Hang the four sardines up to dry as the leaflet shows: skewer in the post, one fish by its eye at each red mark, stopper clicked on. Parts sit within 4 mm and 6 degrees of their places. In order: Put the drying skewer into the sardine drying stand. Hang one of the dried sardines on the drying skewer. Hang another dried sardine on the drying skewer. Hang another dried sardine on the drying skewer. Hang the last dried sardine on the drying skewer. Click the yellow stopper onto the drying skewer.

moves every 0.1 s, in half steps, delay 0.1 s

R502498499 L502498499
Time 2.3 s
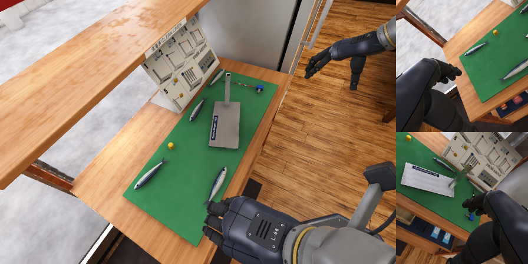C556 R585600356500600500417500555096t515488623i521606624m504606625r487607622l472604602e669589369 L512592261500600500583500445096t515512623i521394624m504394625r487393622l472396602e543585182

hold
Re496502500 Le498502504
Re494504502 Le496504505
Re492506503 Le496506505
R502496499e489508502 L502496499e495506508
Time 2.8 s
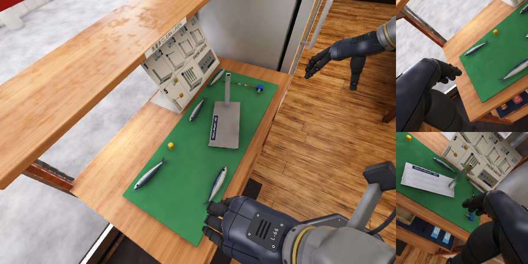C556 R585600356500600500417500555096t515488623i521606624m504606625r487607622l472604602e668590369 L512592261500600500583500445096t515512623i521394624m504394625r487393622l472396602e543586183

Re489510502 Le495508510
Re489510502 Le495510510
Re489510502 Le495510510
Re489510502 Le496510509
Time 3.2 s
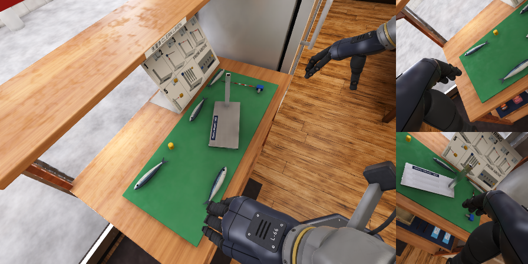C556 R585600356500600500417500555096t515488623i521606624m504606625r487607622l472604602e666592369 L512592261500600500583500445096t515512623i521394624m504394625r487393622l472396602e542587184

Re489510502 Le496508509
Re489512502 Le495512510
Re488512500 Le498512511
Re487512499 Le499510513
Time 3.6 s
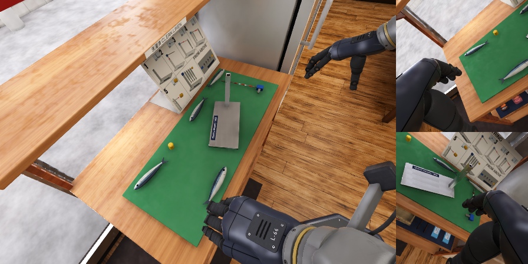C556 R585600356500600500417500555096t515488623i521606624m504606625r487607622l472604602e664594370 L512592261500600500583500445096t515512623i521394624m504394625r487393622l472396602e541590186

Re487514499 Le499512513
R503500498e490512499 Le499512510
Re494508499 L503500498e500508507
R502500499 Le500504504
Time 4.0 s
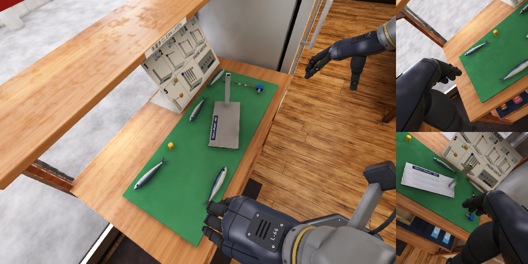C556 R585600356500600500417500555096t515488623i521606624m504606625r487607622l472604602e662597370 L512592261500600500583500445096t515512623i521394624m504394625r487393622l472396602e541592188

hold
hold
hold
hold
hold
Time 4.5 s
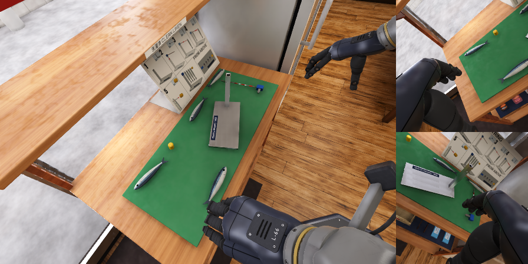C556 R585600356500600500417500555096t515488623i521606624m504606625r487607622l472604602e661597369 L512592261500600500583500445096t515512623i521394624m504394625r487393622l472396602e541592189

L502500499e496510509
Le492522521
Le490528530
Le493522523
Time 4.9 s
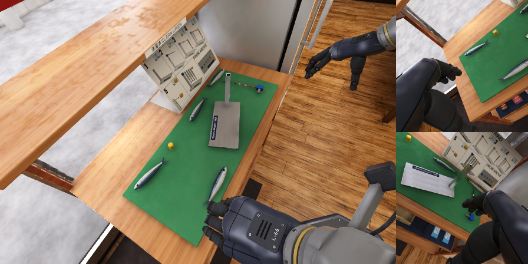C556 R585600356500600500417500555096t515488623i521606624m504606625r487607622l472604602e661597369 L512592261500600500583500445096t515512623i521394624m504394625r487393622l472396602e541595191

hold
hold
hold
B503501500
B510503501
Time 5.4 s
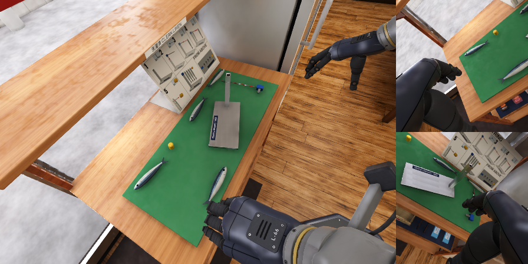C556 R585600356500600500417500555096t515488623i521606624m504606625r487607622l472604602e661597369 L512592261500600500583500445096t515512623i521394624m504394625r487393622l472396602e540597194

B519505502
B527507502
B535509502
B541511503
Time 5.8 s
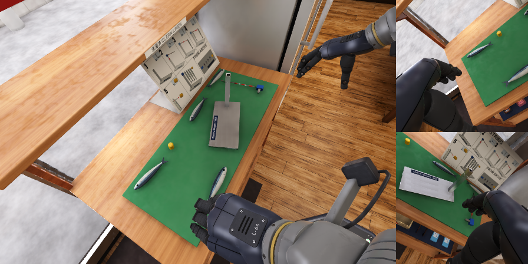C556 R577600358500600500416500555096t515488623i521606624m504606625r487607622l472604602e653598372 L505592263500600500584500445096t515512623i521394624m504394625r487393622l472396602e533597196

B546512504
B550513504
B552514504
B554514505
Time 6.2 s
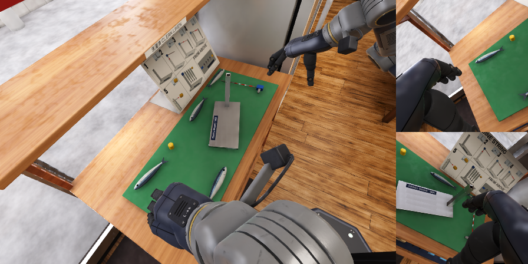C556 R556600364500600500416500554096t515488623i521606624m504606625r487607622l472604602e632598379 L485592268500600500584500446096t515512623i521394624m504394625r487393622l472396602e513597201

B554514505
B553514504
B550513504
B546512504
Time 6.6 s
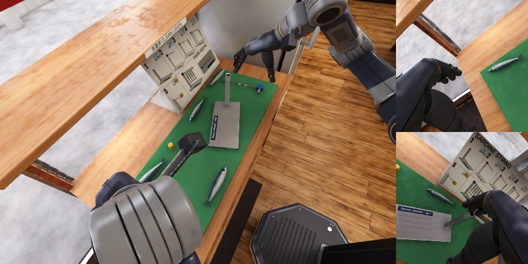C556 R530601370500600500415500553096t515488623i521606624m504606625r487607622l472604602e607598386 L461592274500600500585500447096t515512623i521394624m504394625r487393622l472396602e491597207

B540510503
B534509503
B527507502
B520505501
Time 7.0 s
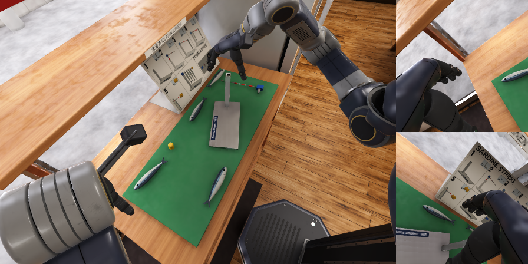C556 R511601375500600500415500552096t515488623i521606624m504606625r487607622l472604602e588597392 L443593278500600500586500448096t515512623i521394624m504394625r487393622l472396602e473597211

B511503501
hold
hold
hold
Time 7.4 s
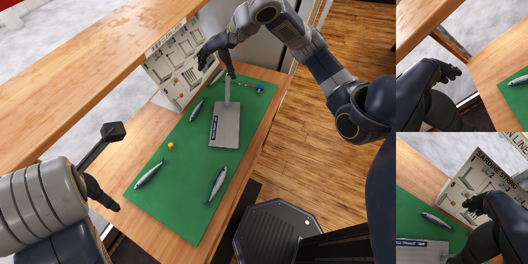C556 R505601376500600500414500552096t515488623i521606624m504606625r487607622l472604602e582597393 L437593279500600500586500448096t515512623i521394624m504394625r487393622l472396602e468597212

hold
hold
hold
hold
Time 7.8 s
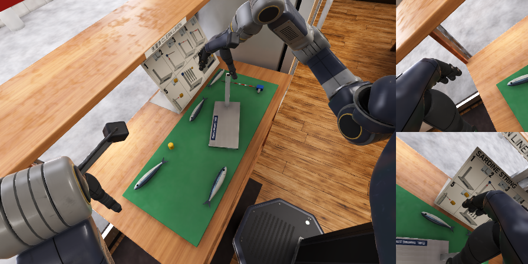C556 R506600376500600500414500552096t515488623i521606624m504606625r487607622l472604602e582598393 L438592279500600500586500448096t515512623i521394624m504394625r487393622l472396602e468597212

hold
hold
Ri498500500m500487500r500495501
Ri496500500m500461491r500472499l501485506
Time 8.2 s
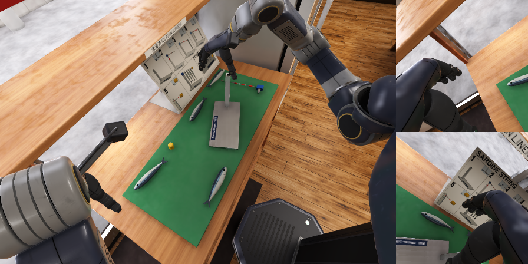C556 R506600376500600500414500552096t515488623i521606624m504606625r487607622l472604602e582598393 L438592279500600500586500448096t515512623i521394624m504394625r487393622l472396602e468597212

Ri495500500m501443468r501440477l505454502
Rm502453453r502441452l507436478
Ri498500500m502476459r505465447l506452454
Rr502491467l504480458
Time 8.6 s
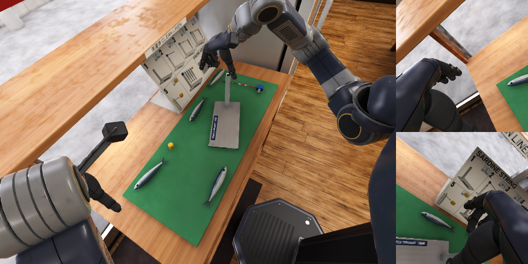C556 R506600376500600500414500552074t515488623i516605624m505550596r488549601l474559604e582598393 L438592279500600500586500448096t515512623i521394624m504394625r487393622l472396602e468597212

Rl501499477
Rr500500497l501500495
R497506499t500506501i499494501l501501497
R489522502503504501500t500512501i499489501e507494500
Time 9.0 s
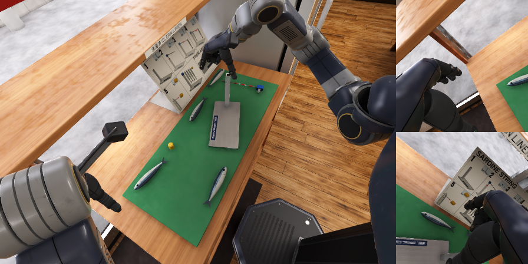C556 R506600376500600500414500552072t515488623i516605624m506544575r490540567l479538562e582597393 L438592279500600500586500448096t515512623i521394624m504394625r487393622l472396602e468597212

R477544504507508500500t500512501i500488501l500501498e510494501
R463572508510510501500t500511499i500487494e498516501
R453594511509508504500t500511493i500487488e487542501
R449604516506504506500t500513484i501487483e486558496
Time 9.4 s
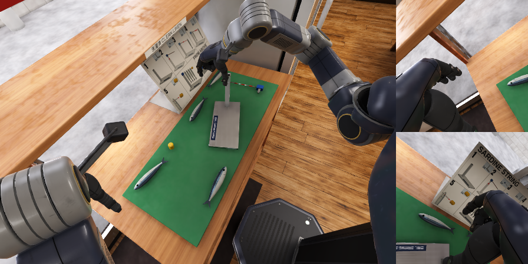C556 R500610378500600504417498556051t515501624i515591624m506543575r490540567l479539560e582598393 L438592279500600500586500448096t515512623i521394624m504394625r487393622l472396602e468597212

R447608521501498506500t500511484i501490488e490574494
R449610527497492506500t501509489i501497494e494586490
R452610532493488504500t500504495i500497498e500578488
R454602533488484503500t500501500
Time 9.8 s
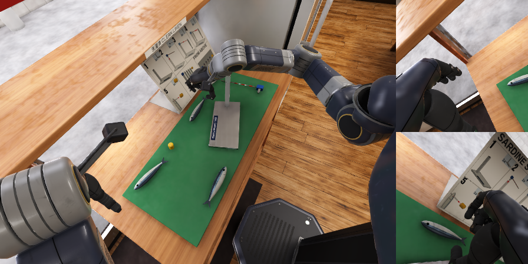C556 R488634383497600505417494555029t516516608i516576608m506543575r490540567l479539560e580614392 L437593279500600500586500448096t515512623i521394624m504394625r487393622l472396602e468598212

R460588530485484502500t500503499i501494498m500500498r500500498l500500499
R470564524488486500500t500501499i500499500m500500499r500500499l501500500
R481538515493492500500i500501501l501500500
R492514507m500500501r500500501l500500501
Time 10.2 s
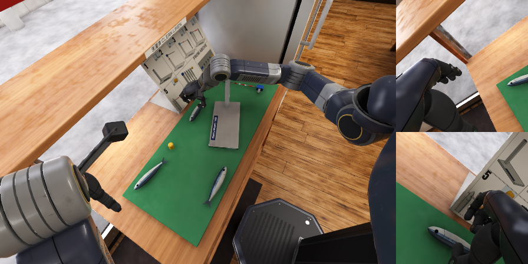C556 R479654389497600496411499546024t516519607i517572606m506544573r490540565l479539559e579625389 L438592279500600500586500448096t515512623i521394624m504394625r487393622l472396602e468597212

hold
hold
hold
R502500499
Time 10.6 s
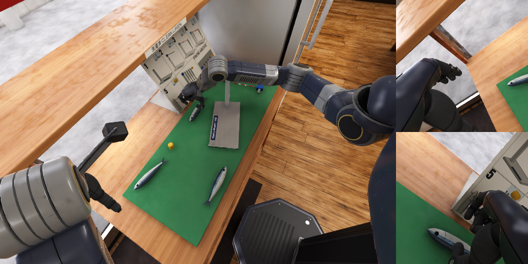C556 R478655390497600494411500545026t516519606i516575608m506543574r490540566l479539560e579626389 L438592279500600500586500448096t515512623i521394624m504394625r487393622l472396602e468597212

R502500499500498500500
R503498498
hold
hold
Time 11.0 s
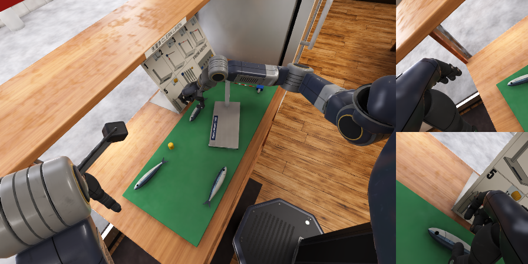C556 R478656390497600494410500544026t516519606i516575608m506543574r490540566l479539560e579626389 L438592279500600500586500448096t515512623i521394624m504394625r487393622l472396602e468597212

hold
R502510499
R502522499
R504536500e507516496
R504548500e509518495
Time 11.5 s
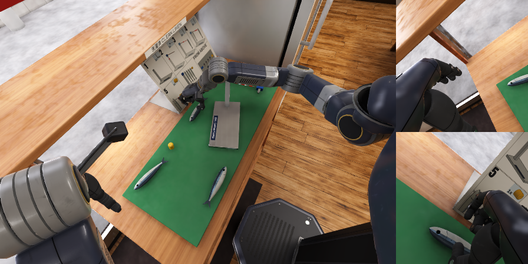C556 R478658390497600494410500544026t516519606i516575608m506543574r490540566l479539560e579627389 L438592279500600500586500448096t515512623i521394624m504394625r487393622l472396602e468597212

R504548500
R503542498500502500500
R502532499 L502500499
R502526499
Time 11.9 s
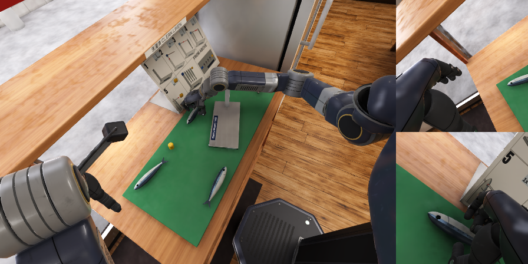C556 R479668390497600494411500545026t516519606i516575608m506543574r490540566l479539560e581632387 L438592279500600500586500448096t515512623i521394624m504394625r487393622l472396602e468597212

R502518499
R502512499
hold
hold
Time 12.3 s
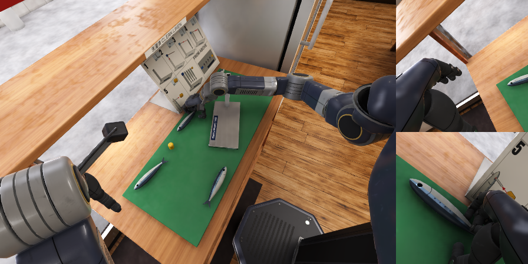C556 R479673390497600494411500545026t516519606i517575608m506543574r490540566l479539560e582634386 L438592279500600500586500448096t515512623i521394624m504394625r487393622l472396602e468597212

R502492499
R502482499
R502464499
R502450499
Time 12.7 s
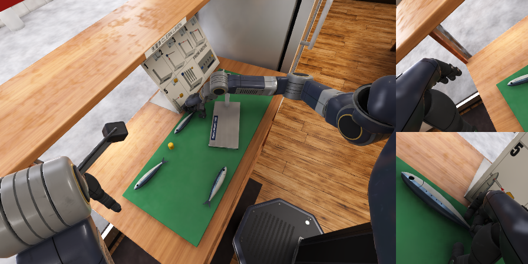C556 R479671390497600494411500545026t516519606i516575608m506543574r490540566l479539560e582634386 L437592279500600500586500448096t515512623i521394624m504394625r487393622l472396602e468597212

R501444497e493470511
R501446497e493468511
R502460499
R502474499
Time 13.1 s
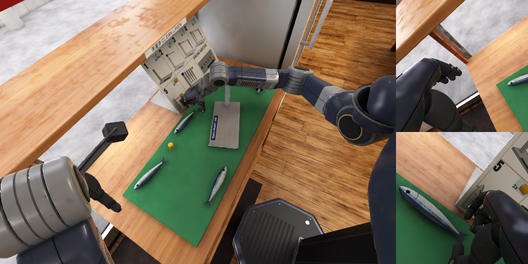C556 R479660390497600494411500545026t516519606i516575608m506543574r490540566l479539560e580628389 L438592279500600500586500448096t515512623i521394624m504394625r487393622l472396602e468597212

R502488499
hold
hold
hold
hold
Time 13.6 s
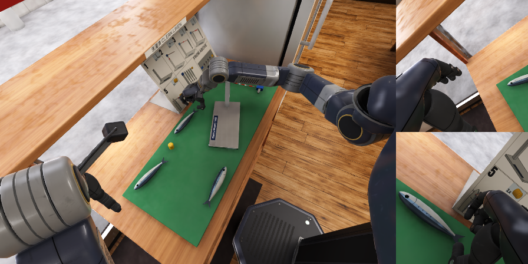C556 R479657390497600494411500545026t516519606i516575608m506543574r490540566l479539560e580626389 L438592279500600500586500448096t515512623i521394624m504394625r487393622l472396602e468597212

R503498501
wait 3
R492496491500504500500
R480496481500510500500
R469494470500514500500
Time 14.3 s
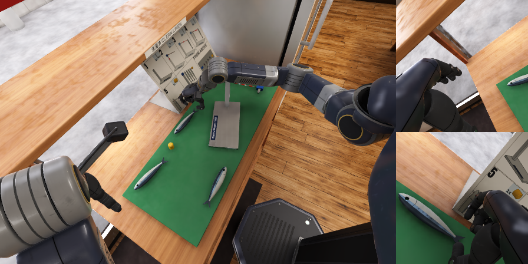C556 R477656389497600494412500547026t516519606i516575608m506543574r490540566l479539560e579626389 L438592279500600500586500448096t515512623i521394624m504394625r487393622l472396602e468597212

R462494462500518500500
R466494464501516502500
R476496475501512502500e467488491
R490498487500506500500
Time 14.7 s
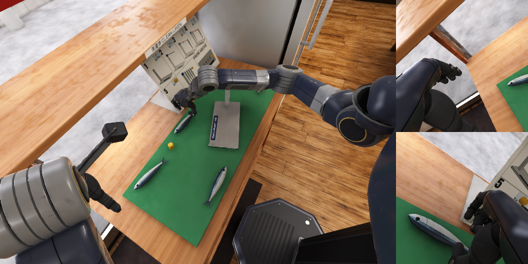C556 R469656382496600494418500557026t516519606i516575608m506543574r490540566l479539560e569624386 L437593279500600500586500448096t515512623i521394624m504394625r487393622l472396602e468597212

R498498497500502500500
R502498499
hold
R502500499
R502510499
